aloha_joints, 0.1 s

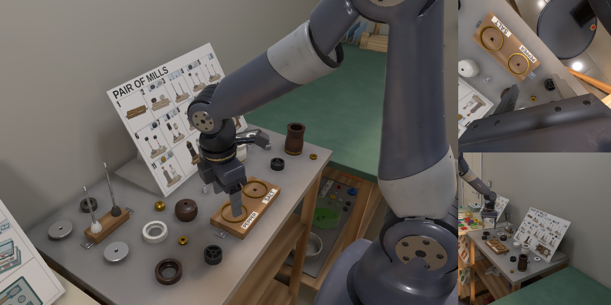R joints -6 25 104 -8 55 -52, 412 11 121, -6 -12 -99, -89 46 0, 71. Torso joints 532. Base. Camera 95 489 648, 45 -68 -58, -83 -55 1
[-0.100, 0.437, 1.822, -0.133, 0.961, -0.910, 0.65, 0.532, 0.000, 0.000, 0.000]

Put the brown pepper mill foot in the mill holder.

[-0.226, 0.511, 1.771, -0.148, 0.941, -0.924, 0.65, 0.532, 0.000, 0.000, 0.000]
